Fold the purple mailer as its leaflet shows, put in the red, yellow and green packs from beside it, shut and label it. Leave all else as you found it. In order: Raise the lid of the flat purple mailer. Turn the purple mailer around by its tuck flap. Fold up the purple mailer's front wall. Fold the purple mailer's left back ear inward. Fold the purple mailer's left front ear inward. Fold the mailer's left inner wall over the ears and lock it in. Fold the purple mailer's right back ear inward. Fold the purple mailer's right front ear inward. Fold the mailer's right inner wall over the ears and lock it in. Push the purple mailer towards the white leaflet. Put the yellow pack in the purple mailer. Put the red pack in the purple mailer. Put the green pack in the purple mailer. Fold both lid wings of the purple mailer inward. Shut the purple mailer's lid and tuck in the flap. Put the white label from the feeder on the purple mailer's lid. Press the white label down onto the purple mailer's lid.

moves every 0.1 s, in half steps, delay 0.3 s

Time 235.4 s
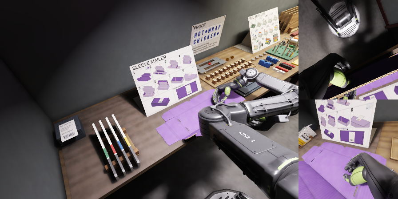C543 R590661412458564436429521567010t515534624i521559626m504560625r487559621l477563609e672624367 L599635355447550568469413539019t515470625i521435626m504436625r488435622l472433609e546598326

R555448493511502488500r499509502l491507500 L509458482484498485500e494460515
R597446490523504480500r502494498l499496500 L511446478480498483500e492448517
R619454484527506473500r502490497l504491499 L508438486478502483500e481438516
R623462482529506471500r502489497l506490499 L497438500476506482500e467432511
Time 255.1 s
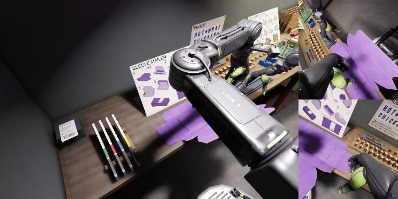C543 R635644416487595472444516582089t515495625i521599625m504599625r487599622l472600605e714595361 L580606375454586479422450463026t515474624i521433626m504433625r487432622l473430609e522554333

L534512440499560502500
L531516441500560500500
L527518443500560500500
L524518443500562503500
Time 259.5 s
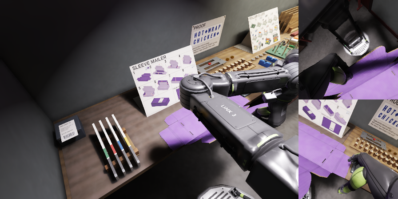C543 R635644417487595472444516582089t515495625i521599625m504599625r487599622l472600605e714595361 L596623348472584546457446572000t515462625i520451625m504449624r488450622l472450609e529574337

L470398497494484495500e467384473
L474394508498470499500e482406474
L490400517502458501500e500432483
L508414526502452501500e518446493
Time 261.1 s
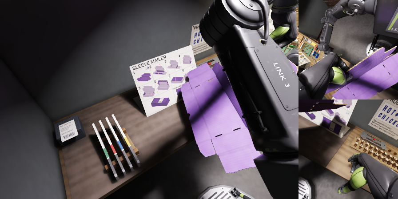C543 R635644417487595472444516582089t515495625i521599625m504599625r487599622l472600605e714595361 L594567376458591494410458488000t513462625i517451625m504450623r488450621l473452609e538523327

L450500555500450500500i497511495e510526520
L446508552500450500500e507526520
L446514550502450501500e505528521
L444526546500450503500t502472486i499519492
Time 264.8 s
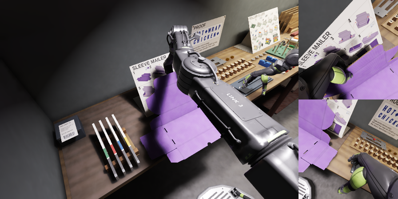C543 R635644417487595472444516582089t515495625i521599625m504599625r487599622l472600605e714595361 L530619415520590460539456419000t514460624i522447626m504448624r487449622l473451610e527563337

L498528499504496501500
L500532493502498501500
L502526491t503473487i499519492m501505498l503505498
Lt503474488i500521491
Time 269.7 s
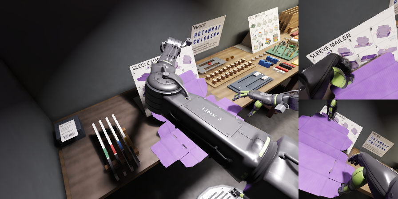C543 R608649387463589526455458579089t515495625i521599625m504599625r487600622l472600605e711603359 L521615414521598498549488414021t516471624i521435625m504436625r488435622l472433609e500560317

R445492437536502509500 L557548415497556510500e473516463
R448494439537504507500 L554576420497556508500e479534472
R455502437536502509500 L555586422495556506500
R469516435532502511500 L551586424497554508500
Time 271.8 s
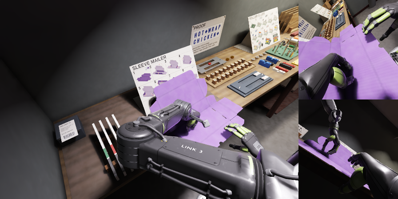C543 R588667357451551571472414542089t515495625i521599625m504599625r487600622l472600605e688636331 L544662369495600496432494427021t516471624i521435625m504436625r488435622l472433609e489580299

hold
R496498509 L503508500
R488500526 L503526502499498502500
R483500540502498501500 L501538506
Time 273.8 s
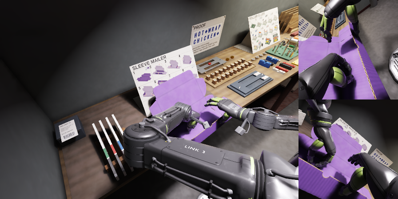C543 R570653385472587539449451571090t513494624i521599625m504599625r487600622l472600605e673637351 L545667371497600497433495426015t515469624i521441624m504438624r488435622l472433609e491584301

R509498494474502481500t503511502 Li501484504m500492504
R511500488462502474500 Lt500504501i501483504
R513508485454500471500t502507501e462494532 Li501482504
R512516484453500470500t502504501e457492531 Lt500501500i501481504m499492504
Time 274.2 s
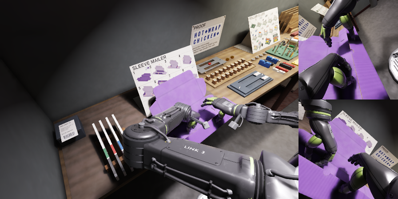C543 R571654385479593529446464576085t515499625i521599625m504599625r487600622l472600605e669637354 L545667371496600497433495426020t515473625i521440624m504437624r488435622l472433609e491584301

R511520486453500470500t502502500 Li501480504
R504522488453500470500t501500500 Lt500498500
R499520487451500469500t501498500 Lt500497500i501479504m499492504
R497520490461500476500t500497500 Lt500496500i501478504
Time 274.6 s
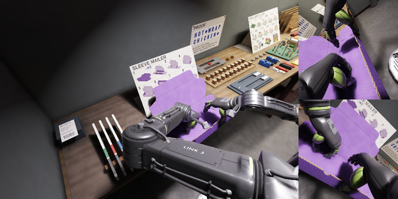C543 R574656380500600496442503581082t516502626i521599625m504599625r487600622l472600605e661635359 L545666371497600497433495426022t515475625i521440624m504436625r488435622l472433609e491584301

R498524496478500486500t500497500 Li501477503
R500528500492500494500t500497499
R502530501 Li501476502
R502528501t500501500 L493514492493488500500i501476502
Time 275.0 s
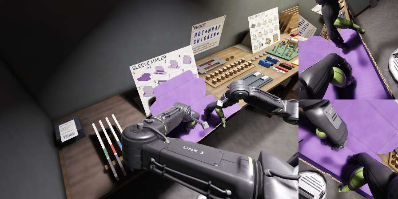C543 R574661376516594469444535575086t516497625i521599625m504599625r487600622l472600605e651635362 L545666371497600497433496426019t515471625i521439625m504435625r488435622l472433609e490584301

Rt499504501 L488486486489470494500
R506526499m501504501 L474466481488458489500
Rt499507502m501505501 L457452478491454481500i500509499m500502499
Rt499508502i500504499m501507501 L435458467493456472500i499518499m501506498e466480421
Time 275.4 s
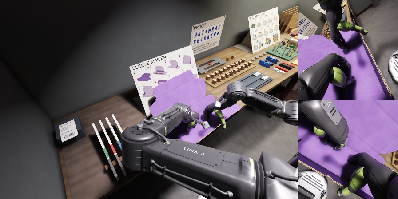C543 R574662376515594470444533576090t516490623i521597626m504595625r487600622l472600605e652635361 L544665369499600493440494420032t515471625i522418627m503429628r488435622l472433609e489583298

Rt499508502i500505499m501509501 L416474458495458466500i499517498m501506497e468484405
Ri500506499m501510501 L405486457498460466500m500504498
Rt500507502 L402492458500460466500m500502499
Rt500506501i500507499m501511501 L401496459505460466500i500501500
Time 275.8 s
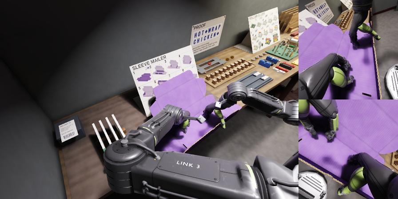C543 R573662377514594470444532576086t515493624i521596626m504594625r487599622l472600605e652635361 L531657362521597491469498405023t515471625i521432626m504434626r488435622l472433609e482579282

Rm501512501 L400500464511458468500i500501500
Ri500507498m501513500 L407504468516460475500
Rt500502500i500508498m501513500 L419506475519466481500
Rt500501500m501514500 L445506487514478488500
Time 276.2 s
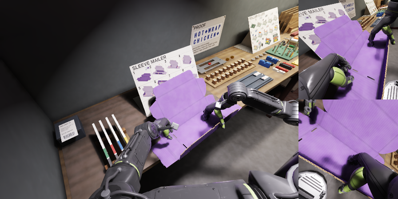C543 R573662376514595471444532576083t515498625i521596626m504595625r487599622l472600605e652635361 L511656354546589506500506400020t515470625i521435625m504436625r488435622l472433609e481583259

Rt501500500i500508498m501515500 L477504498
Rt500499500m502515500
Rm502516500
Rt500499500m502517500
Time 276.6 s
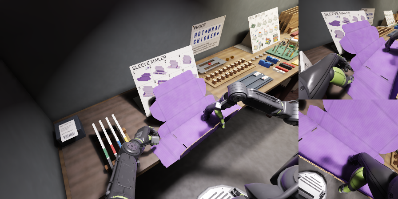C543 R574662376514595471444532576084t515498625i521598626m504595625r487599622l472600605e652635361 L498656350552583523518515403020t515470625i521436625m504436625r488435622l472433609e483588250

Ri500506498m502518499
hold
Rm501519499 L501502506
Rm501520499
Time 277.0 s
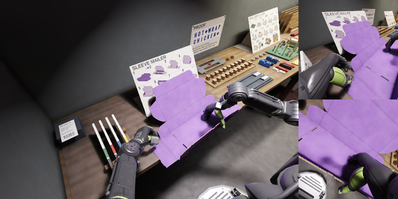C543 R574662376514595471444532576087t515495625i521600625m504596625r487599622l472600605e652635361 L499656351552583522518515403020t515470625i521436625m504436625r488435622l472433609e483588250

Ri500503499
Rt501500500i500502499m501521498
Ri500501500m501522499
Rm501522498
Rt500501500i500499500m501523498 L502500504
Ri500499500 Le505512494
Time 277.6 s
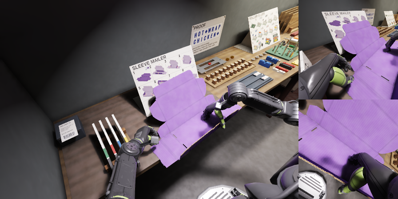C543 R574662376515595471444532577089t515495625i521602624m504596625r487599622l472600605e652635361 L499657351552583522518515403020t515470625i521436625m504436625r488435622l472433609e483588250

Ri500498500 Le508520493
Rm501524498 Le510522490
Ri500497501m501524497 Le510524490
Rm501525497 Le509522492
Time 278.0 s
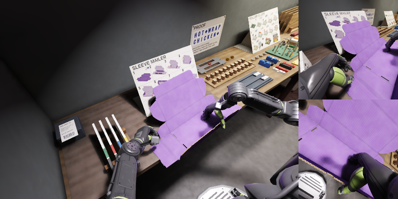C543 R574662376515595471444532577089t515494624i521602624m504595625r487599622l472600605e652635361 L499657351552583522518515403020t515470625i521436625m504436625r488435622l472433609e484590249

hold
Ri500498501
Rm501525497
Ri500497501m501526497
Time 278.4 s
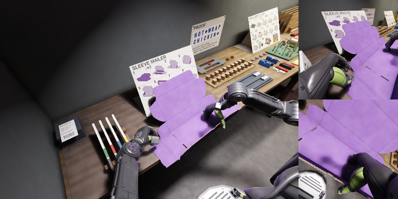C543 R574662376515595472444532577088t515494624i521601625m504596625r487599622l472600605e652635361 L499657351552583522518515403020t515470625i521436625m504436625r488435622l472433609e486594248

Rt500502501
Rm501526496 L497504508498502499500
Rm501527496 L485518531498514499500
Ri500496501 L478532556498526496500
Rt500502500i500497500 L490536567499532494500
L509530562499530494500
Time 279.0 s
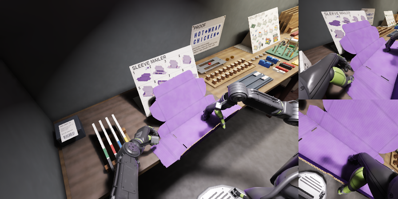C543 R574662376515595471444532577089t515494624i521600625m504597625r487599622l472600605e652635361 L498657352552583521516514402020t515470625i521436625m504436625r488435622l472433609e486597251

Rt500502500 L533504529500518497500
L550478500499504502500
Ri500501500 L558466485500496507500
Ri500502500m501527496 L563464489503494510500
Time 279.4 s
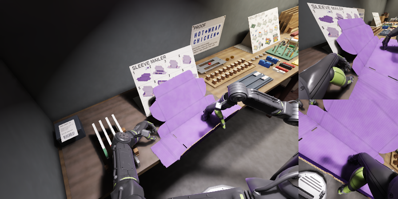C543 R574662376515595471444532577086t515495624i521596626m504596625r487599622l472600605e652635361 L498664364559580509495514401020t515470625i521436625m504436625r488435622l472433609e490605269

L552474501504492515500
Ri500502500 L539486511506490519500
L531494515507488520500e487468498
Rm502526496 L527496515506488519500i500499501e485464507
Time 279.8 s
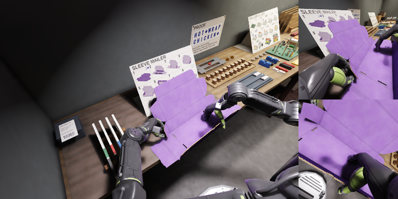C543 R574662376515595471444532577087t515495624i521597626m504597624r487599622l472600605e652635361 L510657361554584511497515401020t515470625i521436625m504436625r488435622l472433609e486600260

Ri500503499 L527496515506490519500e491478508
L529500519506492519500
L525506523505492521500
L521510525505490521500i501498500
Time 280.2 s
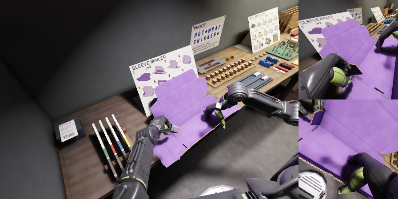C543 R574662376515595471444532577087t515495624i521597626m504597624r487599622l472600605e652635361 L516656363539590519502520402019t515470625i521437625m504436625r488435622l472433609e484594261

L517508525506488519500i501499500
Ri500503500 L510504517503492512500e522542501
L502500507499496504500e511520496
Ri500504499m502525497 L504488481497486498500i499500500e506510475
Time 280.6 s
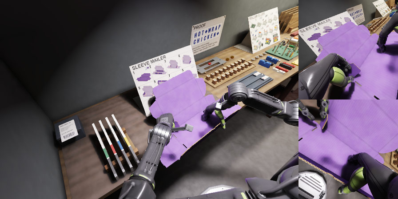C543 R574662376515595471444532577087t515495624i521598625m504598624r487599622l472600605e652635361 L521657368524594525506525403020t515470625i521435626m504436625r488435622l472433609e488602262

L509474454495472494500e507508453
Rm502524497 L505466436493458490500
Rt500501501 L495464432494450488500
Ri500498501 L486472435495448486500
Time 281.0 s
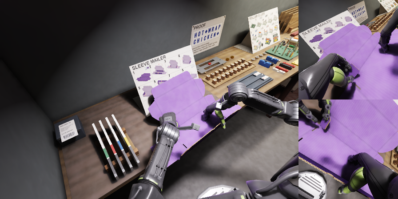C543 R574662376514595471444532577088t515495624i521598626m504598624r487599622l472600605e652635361 L523655365520594527515524404020t515470625i521436625m504436625r488435622l472433609e490605257

Rm502518499 L480484436498450486500
Rt500502501m501509501r500498500l500498501 L487504423500462490500
Rt500509502i500495501m500494503r500495500l500496502 L500524408499478494500
Rt500520503i500490502m500486503 L522540412500490497500
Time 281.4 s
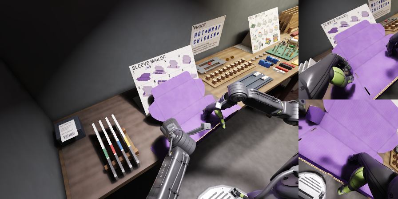C543 R574662377514595472444531577096t515493624i521601625m504607623r487599622l472600605e652635361 L521648351518593531550518415020t515470625i521436625m504436625r488435622l472433609e492605244

Rt501533502i500484502m500483503 L540548432
Rt502532500i500485501m501482503 L538540486
Rm501484503 L526524539e515554533
Rt501509498i500498499r500499500l500499501 L506510566494502498500i501500500
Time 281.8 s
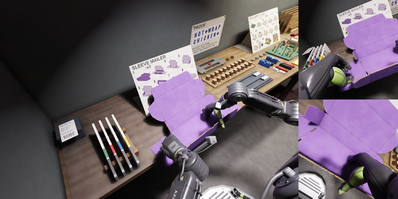C543 R573662377514595473444530577082t514503627i521592627m503607623r487595622l472596607e652635361 L523654332517592534563516424020t515470625i521436625m504436625r488435622l472433609e495600229

Rt501499499i500503499r500496500l500497501 L497506578490506490500
Rt501507496i500489497m501481501r500485500l500486502 L503500587485510487500m501494503
Rt501506497i500490498m501484501r500479500l500481502 L509500582479512485500m500499500
Rt499482500i500507500m500497502r500494500l500495501 L531500570476512482500t504492498
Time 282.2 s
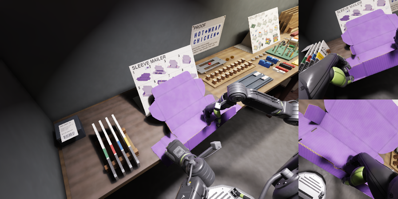C543 R573663377515595472444532577050t515522626i521581627m503593624r487594622l472595607e652635361 L525658338518593532563514424019t515470625i521435626m504438624r488435622l472433609e496609239

Rt499473501i500519500m500514502r500509500l500512498 L551502552474512481500t505491498
Rt500472500i500531499m500518502r500519501l500520496 L562502531477510483500t505489498
Ri501533497m500521501 L561504512482508487500t505489498
Ri501533496m500525500r500517500 L539504501490506493500t503491498
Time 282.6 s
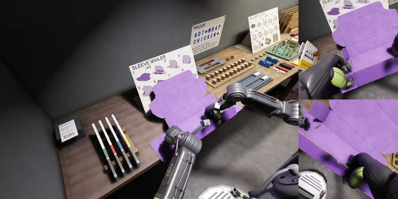C543 R574664377516594470444534576044t515516625i521574625m504578624r487579622l472582610e652635361 L530659353531594515557494418027t512478625i521435626m504436625r488435622l472433609e496615258

Rt500498500i501531494m500526499r500516498 L513502502t503493498
Ri502530492m501524498r500515497 Lt502494499
Ri502526491m501521498r500510497 L497500508498500499500
Rm501520498 Lt501496499
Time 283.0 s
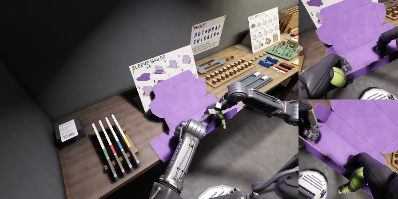C543 R574662375515594470444533576081t515495624i520590627m504593625r487595623l472599605e652635361 L541659354539592503552481417019t516470624i521435626m504436625r488435622l472433609e498617264

Ri501509496m501520498r500498500 Lt501496499
Ri499488505m500521498r500497501
Ri499482507m500522498r500495501 Lt500495499
Ri499487505r500496501
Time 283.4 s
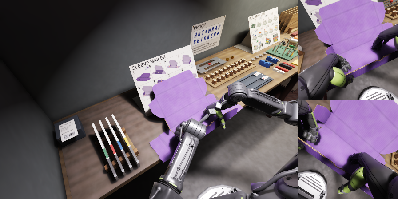C543 R574662376515595471444532576096t515495625i522618619m504596624r488606620l472599605e652635361 L541659354540592502552480417019t516470624i521435626m504436625r488435622l472433609e498618264

Ri500488503m500522499r500497501 Lt500496500
Ri500489502 L496494505t500502500i500494500m500494500r500494500l500494500
Ri500491501 L485470504502500501500t500517500i500482500m500486500r500486500l499482500e483482500
Ri500499500m500519499 L468442499505498506500t500522500i500481500m500485501l500485501e473468493
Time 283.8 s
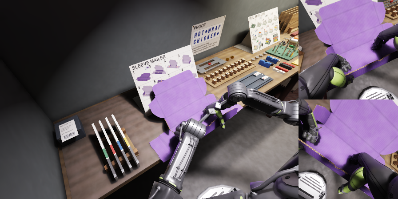C543 R573662376514595472444531577092t515495625i521605624m504599624r488601621l472599605e652635361 L541659354540592502552480417020t516470624i521435626m504436625r488435622l472433609e498618264

Ri500503500 L447430484516492519500t500520499m500486500r500488500l501491500e471460461
L434434461527486530500r500492500l501496500
Ri500502500m500519499 L435460437532486541500t500501500l500497500
Rm500519499 L443488423531488545500t500496500
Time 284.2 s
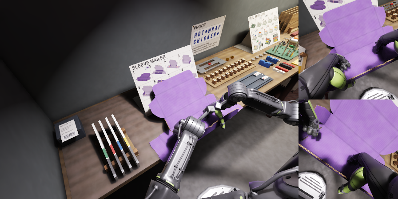C543 R573662376514595472444531577087t515495625i521595626m504599624r488600622l472599605e652635361 L538653354538593504553483417049t515485625i521420626m504424625r488423622l472418609e495614264

Rm500518499 L457508424528488546500
L468520432530490544500
L488530446529492541500
L504538458529494541500e535524459
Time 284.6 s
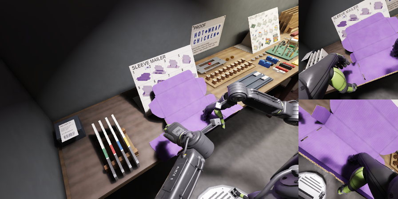C543 R573662376514595472444531577090t515494624i521599626m504599625r488600622l472599605e652635361 L521645340505595531561521424062t515492624i521415626m504415625r488415622l472413610e493604239

Rm500517500 L509552467530494540500
Rm500516500 L510568473530496540500
Rt499501500 L504574488521498528500
L492574511511500513500
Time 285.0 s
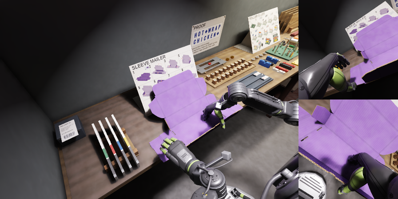C543 R573662376514595472444531577090t515494624i521599626m504600625r488600622l472599605e652635361 L518651329474582551554556437061t515491624i521415626m504415625r488415622l472413610e500607228

Rt500502500 L478550533502500504500
L468516546
L472480541
L484452525
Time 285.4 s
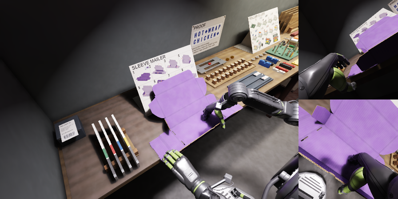C543 R573662376514595472444531577089t515495624i521599626m504599625r488600622l472599605e652635361 L517666328461570560544572446061t515491624i521415626m504415625r488415622l472413610e508617229

L497436518498498499500e478480503
L505428521496494495500
Rt499500500 L512426531496490489500
Rm501516500 L522428541496484485500
